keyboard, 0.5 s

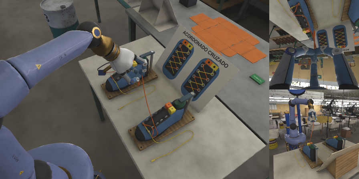R 22 510 464, 60 79 12, 24 -32 92, 0, tips 0 -7 133, 7 4 134, -6 3 134. Base. Camera 856, 0 79 61, 100 0 0

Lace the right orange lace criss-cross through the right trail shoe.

-
